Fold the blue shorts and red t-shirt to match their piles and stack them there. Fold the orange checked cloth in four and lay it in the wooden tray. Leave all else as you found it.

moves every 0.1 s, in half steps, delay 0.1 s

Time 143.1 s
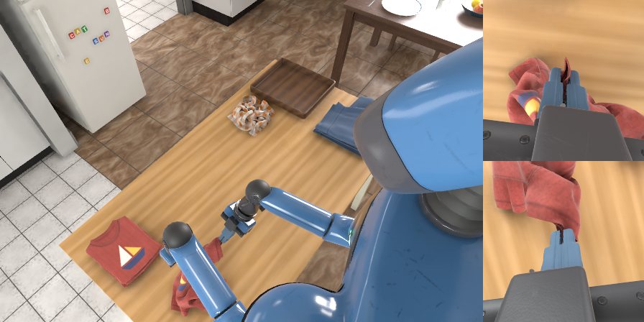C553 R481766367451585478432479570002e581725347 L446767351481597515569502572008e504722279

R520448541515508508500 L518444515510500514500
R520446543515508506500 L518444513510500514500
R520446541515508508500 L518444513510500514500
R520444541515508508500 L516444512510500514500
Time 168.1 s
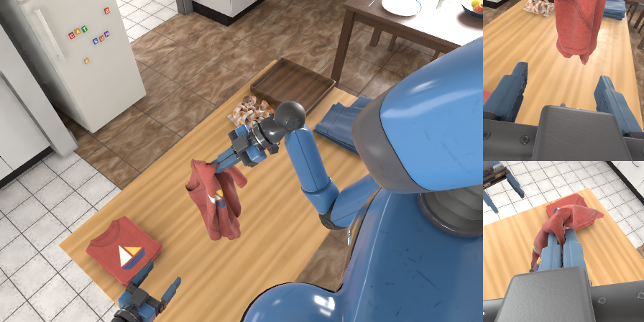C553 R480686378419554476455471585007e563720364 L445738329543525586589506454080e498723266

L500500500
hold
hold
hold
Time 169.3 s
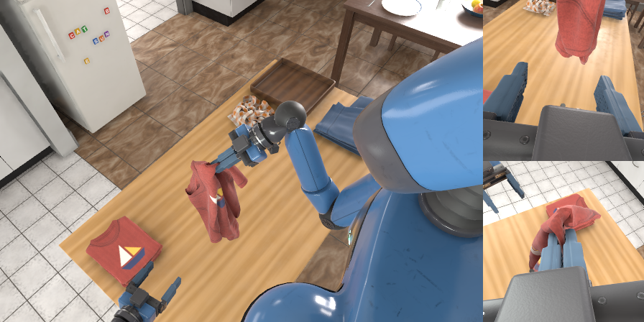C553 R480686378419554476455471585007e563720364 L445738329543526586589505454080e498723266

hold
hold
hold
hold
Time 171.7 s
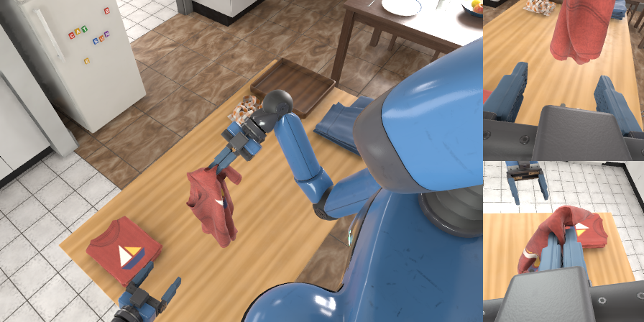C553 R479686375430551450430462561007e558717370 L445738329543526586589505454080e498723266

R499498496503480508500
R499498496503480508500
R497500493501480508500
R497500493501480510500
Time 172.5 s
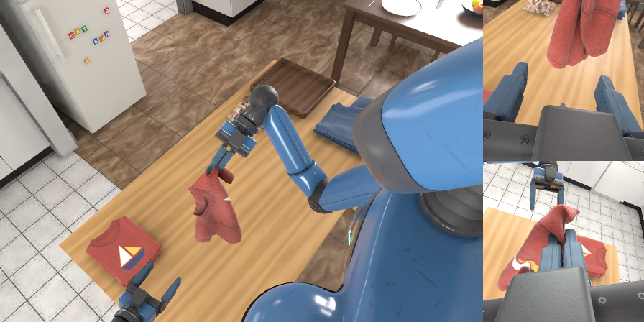C553 R477686373441544432421450536007e555715374 L445738329543526586589505454080e498723266

R500498498500494502500
hold
hold
hold
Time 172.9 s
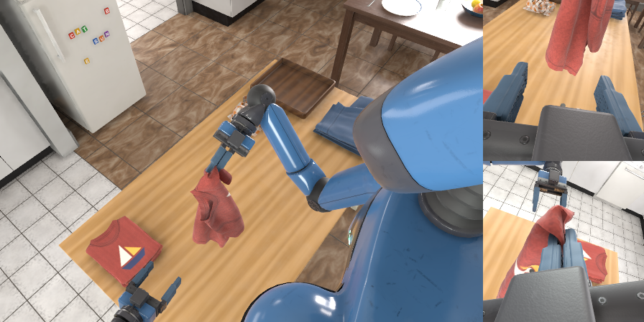C553 R477686373443543429420449533007e554714374 L445738329543526586589505454080e498723266

hold
hold
hold
hold
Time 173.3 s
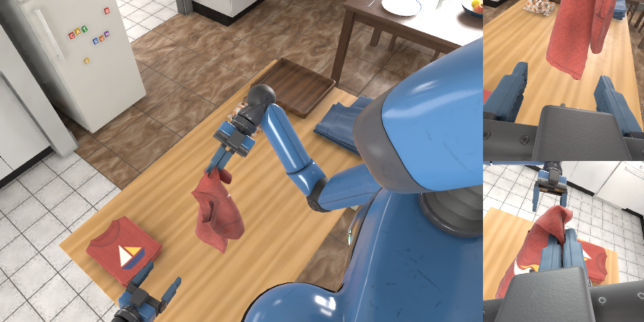C553 R477686373443543430420449533007e554714374 L445738329543526586589505454080e498723266

hold
hold
hold
hold
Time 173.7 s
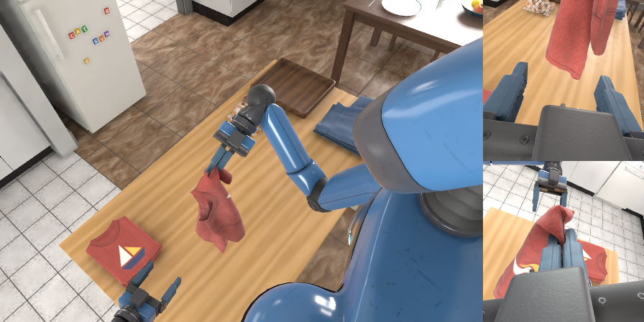C553 R477686373443543430420449533007e554714374 L445738329543526586589505454080e498723266

hold
hold
hold
hold
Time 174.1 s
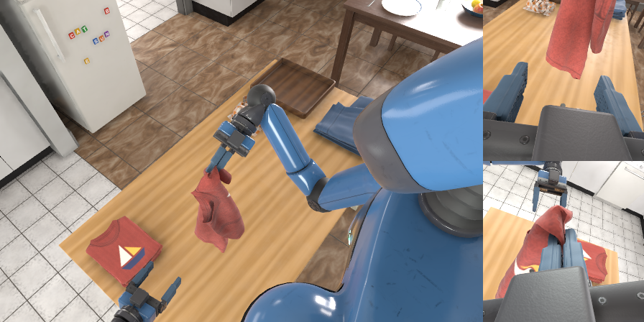C553 R477686373443543430420449533007e554714374 L445738329543526586589505454080e498723266

hold
hold
hold
hold
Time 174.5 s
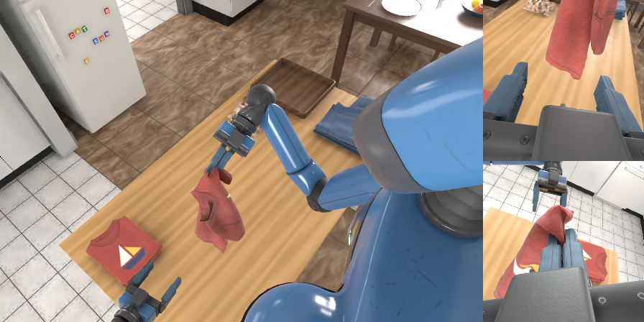C553 R477686373443543430420449533007e554714374 L445738329543526586589505454080e498723266

hold
hold
hold
hold
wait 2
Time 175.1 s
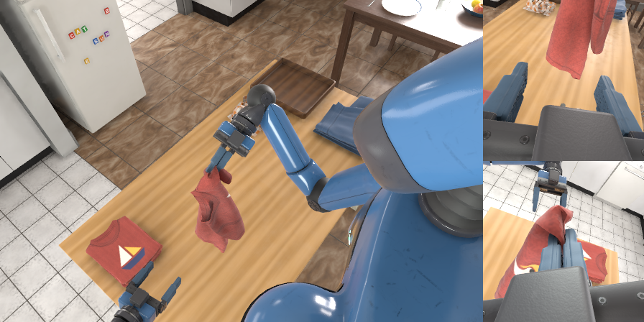C553 R477686373443543430420449533007e554714374 L445738329543526586589505454080e498723266

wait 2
L511498508502502498497
L524498518502504498500
L537496525503506496500
L546494531505506495500
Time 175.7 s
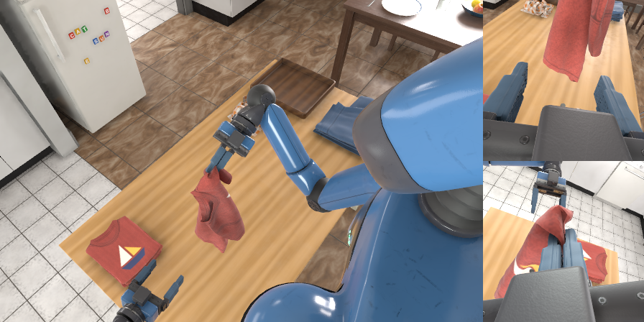C553 R477686373443543430420449533007e554714374 L447738330545525586588505453080e500723266

L551494536507506493491
L551494536507508493486
L550492533505508495500
R500500500 L546494533505508495500
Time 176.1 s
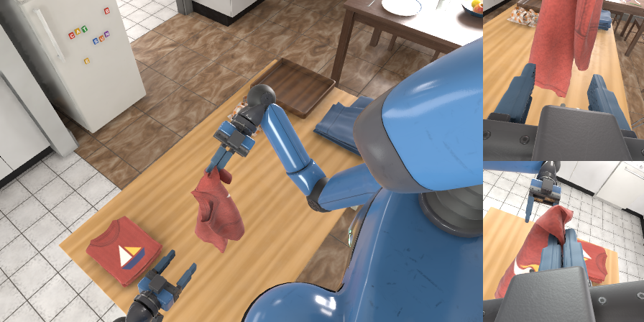C553 R477686373443543430420449533007e554714374 L458737338550519584585503448063e505724266

L537496525505506495500
L528496518505504497500
L515498510502502498500
L504500503500500500497
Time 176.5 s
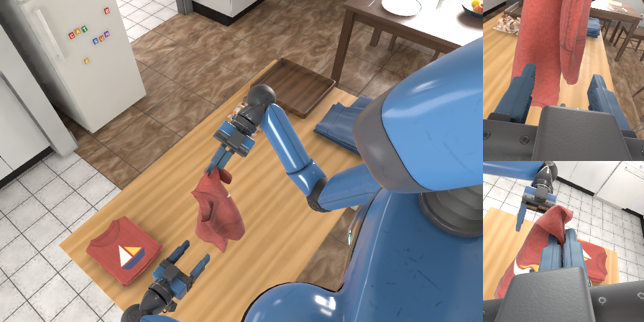C553 R477686373443543430420449533007e554714374 L467736344555514582583502444063e509724266

L500500498500500500500
hold
hold
hold
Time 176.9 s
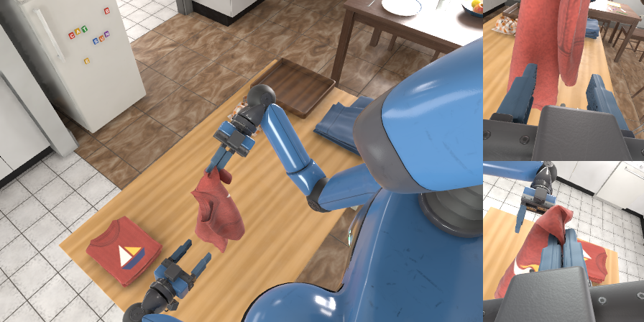C553 R477686373443543430420449533007e554714374 L467736344555514582583502444060e509724266

L503498507502502498496
L506498515503502496487
L511498522505504495500
L514496526507504495496
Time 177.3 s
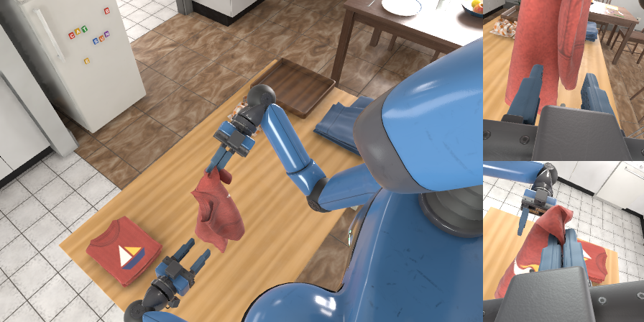C553 R477686373443543430420449533007e554714374 L468736347557512582582501443047e508724266

L514496528505504495500
L516498527505504495500
L519498525505504495500
L521498525505504497500
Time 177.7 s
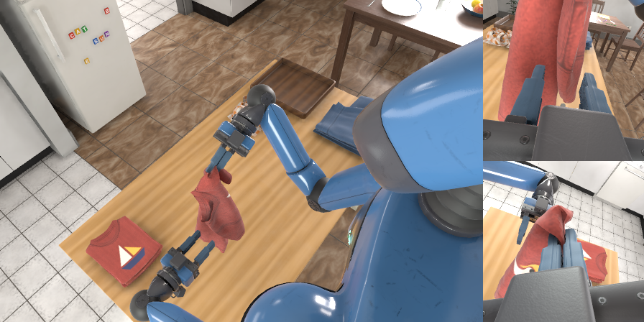C553 R477686373443543430420449533007e554714374 L472735353560506580580500440043e507724268

L521498523505504497500
L521498523
L521498525502502498500
L519500525504502499500
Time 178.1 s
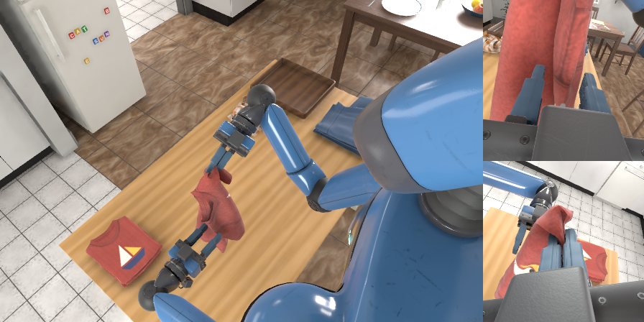C553 R477686373443543430420449533007e554714374 L477735358562502578578500438043e507724269

L515500520502502498500
L512500514
hold
hold
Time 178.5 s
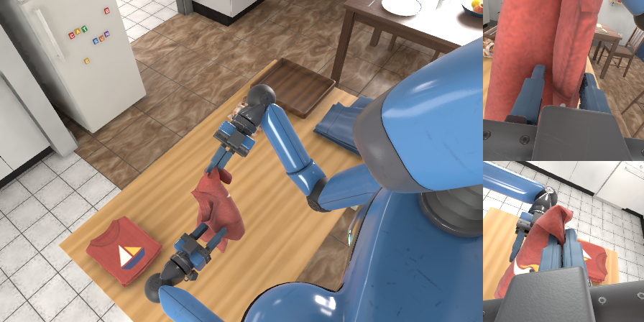C553 R477686373443543430420449533007e554714374 L480735363563500578578500437043e506724270

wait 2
L502498500500500500485
hold
L500500500
hold
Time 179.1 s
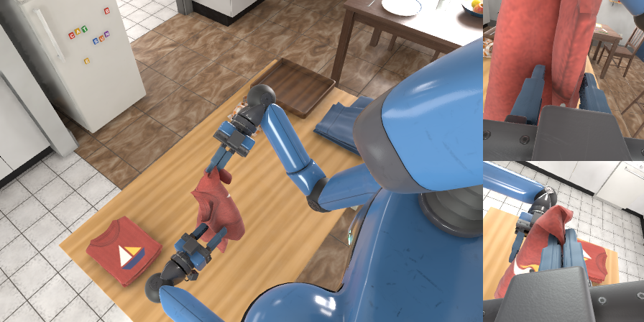C553 R477686373443543430420449533007e554714374 L480735363563500578578500437040e507724270

hold
L500500498502500500490
L500500500500500500490
L500498500500500500496
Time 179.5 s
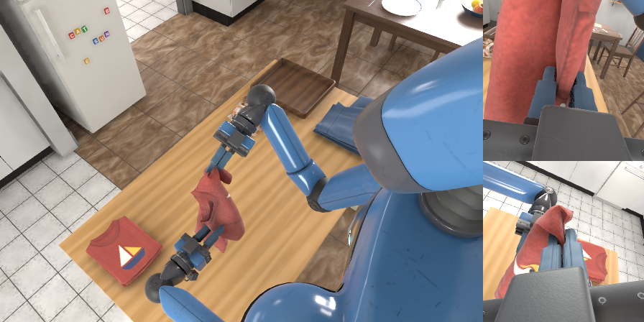C553 R477686373443543430420449533007e554714374 L480735362563500578578500437018e507724270

hold
hold
hold
L502500500500500500493
L502500500500500500493
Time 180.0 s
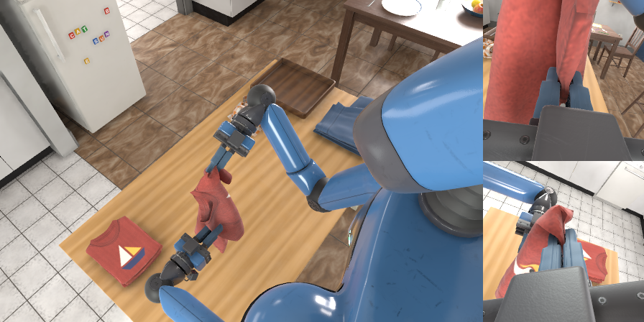C553 R477686373443543430420449533007e554714374 L480735363563500578578500437014e507724270

hold
hold
hold
hold
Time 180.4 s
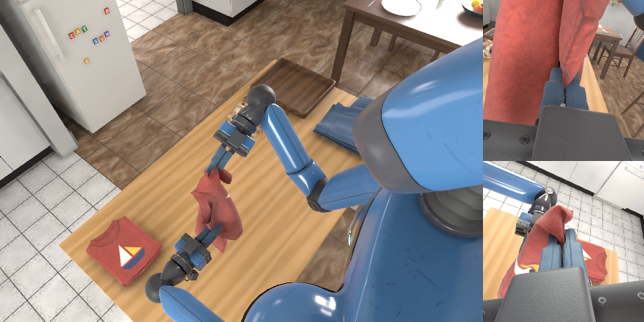C553 R477686373443543430420449533007e554714374 L480735363563500578578500437007e507724270

hold
hold
hold
hold
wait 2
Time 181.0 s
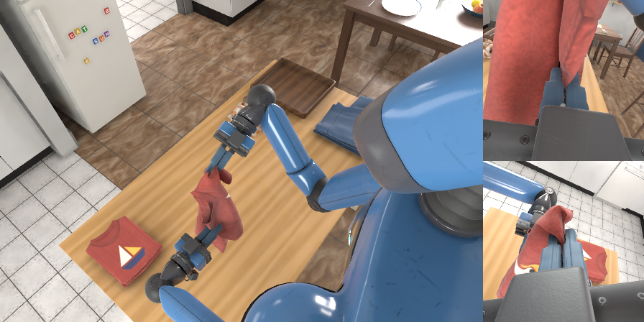C553 R477686373443543430420449533007e554714374 L480735363563500578578500437007e507724270

hold
hold
hold
hold
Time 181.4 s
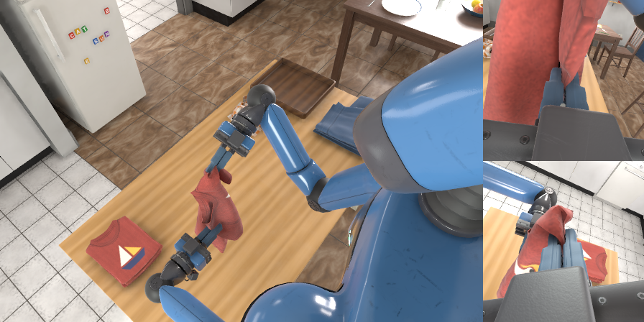C553 R477686373443543430420449533007e554714374 L480735363563500578578500437007e507724270

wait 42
R504500503500506498500 L493492495495496503500
R507500507501510496500 L486484488491492507500
R510500512501516492500 L480478483486488510500
R514502514501520490500 L477472480484486514500
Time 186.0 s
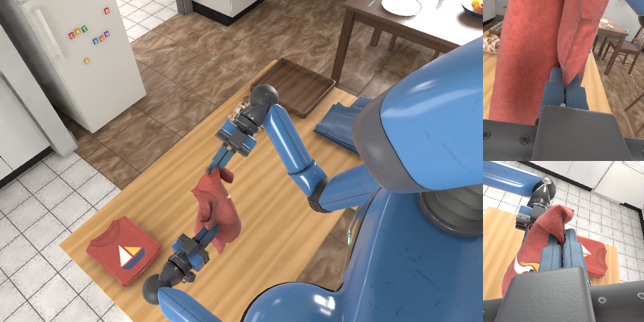C553 R478686374441544433421451538007e555715374 L477733361559506580580500440007e508724269

R516502516504520488500 L476468482484486516500
R516502516503520490500 L476468486484484516500
R516504518503522492500 L481470491483484518500
R515504520505522493500 L488470496485484518500
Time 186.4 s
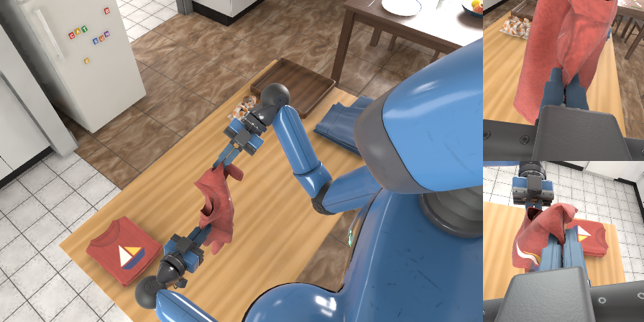C553 R482687378434551444425456549007e558716373 L472726357548524585587503450007e511725266

R517504521505522493500 L493468503485486518500
R519504521505520493500 L495468505485486518500
R519504523507520495500 L495466505487484520500
R519506525507520495500 L495466503487484520500
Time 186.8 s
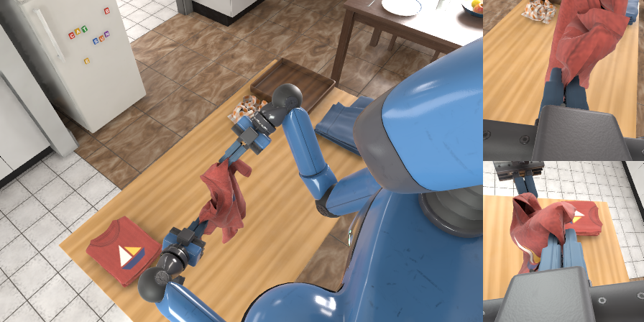C553 R486688383429556458431458559007e561717372 L470719358533540586591511460007e512725266

R521508525507520495500 L495468503487486520500
R521508525508520497500 L495468505489486521500
R521506525508520497500 L495466505489486521500
R521506525510520497500 L495466503489486523500
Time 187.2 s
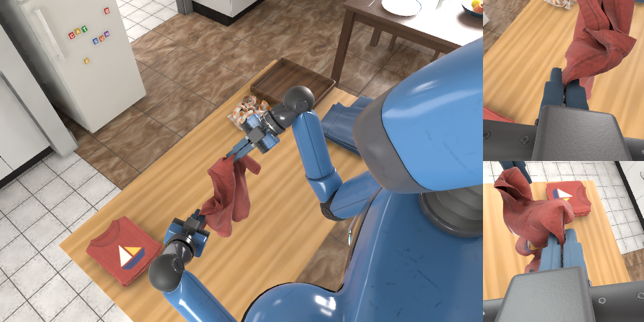C553 R490689389425560473440456567007e564719370 L469712359516552584592523469007e512725266

R521508525510520499500 L496470501489488523500
R521508525510518499500 L498472502491488523500
R521508525512518498500 L497470504491488523500
R519508523512518498500 L499472506490488525500
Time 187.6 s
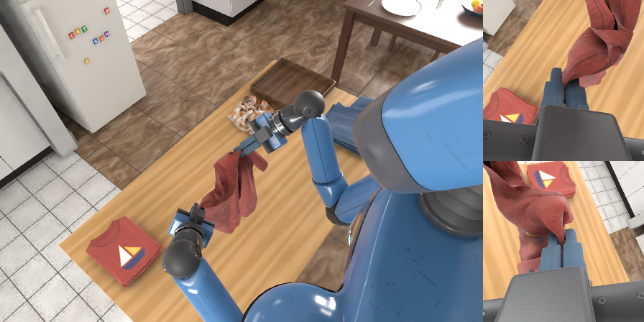C553 R495691394423563489450451571007e568720367 L468705359497560580590537476007e510724269

R517508523512518500500 L501474508490488525500
R519510523514518500500 L503474508490488525500
R519510523516518500500 L505474511490490525500
R517510523516516500500 L507476511493492523500
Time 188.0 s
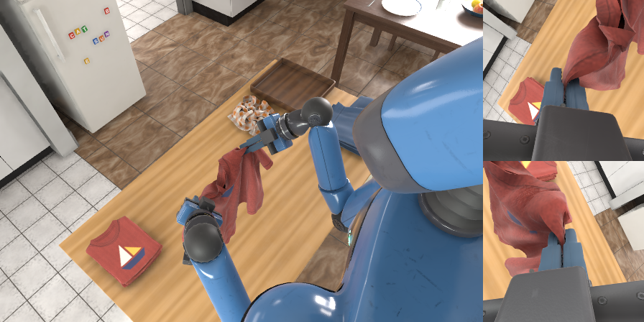C553 R499693400423564506460444572007e572722362 L468699361478563574583552480007e509724274

R510508514 L507482509495492520500
L503488507496494516500
L501492504
hold
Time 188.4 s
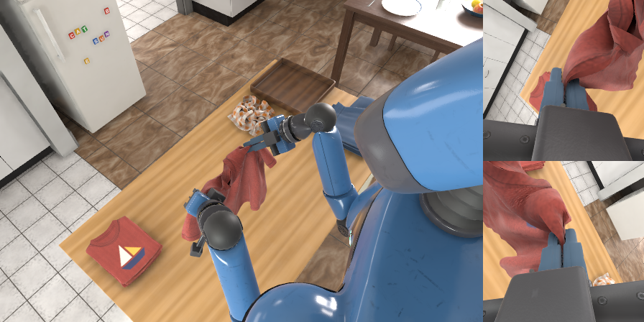C553 R501695402423563514463440571007e575723359 L470695363466562571576562482007e509723278

hold
hold
hold
hold
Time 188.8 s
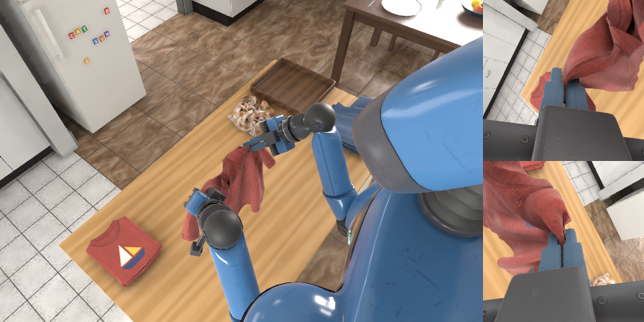C553 R501695402424563514463440571007e575723359 L469695363466562571576562482007e509723279

hold
hold
hold
hold
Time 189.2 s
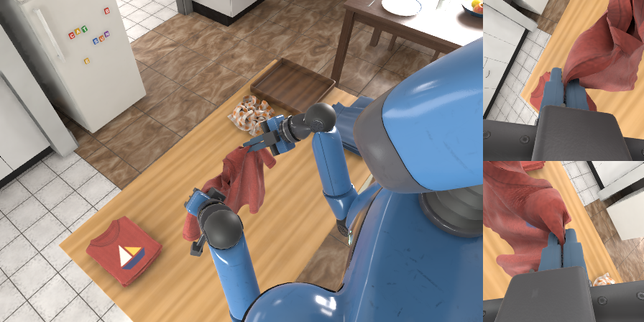C553 R501695402424563514463440571007e575723359 L470695363466562571576562482007e509723279

hold
hold
hold
hold
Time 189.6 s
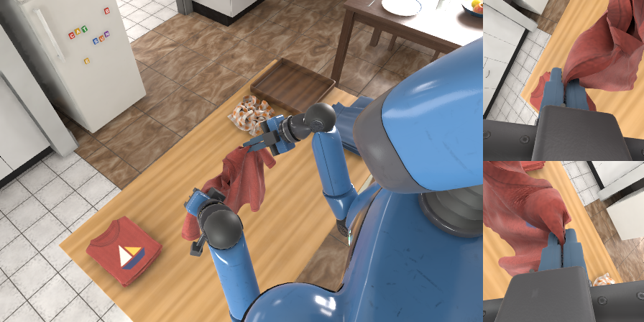C553 R501695402424563514463440571007e575723359 L470695363466562571576562482007e509723279

hold
hold
hold
hold
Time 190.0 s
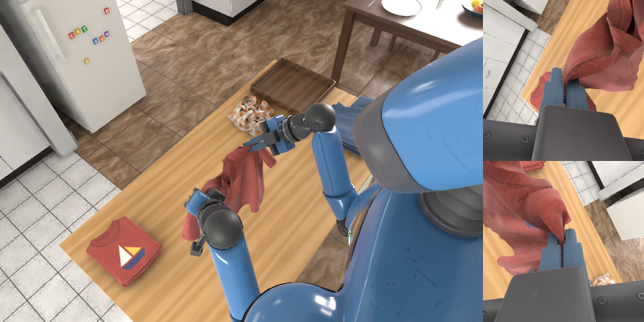C553 R501695402424563514463440571007e575723359 L470695363466562571576562482007e509723279

hold
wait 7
R501498504504502501500 L496500499498500502500
R501500508506502499500 L494500499497500504500
R500500512506504499500 L490500499497500504500
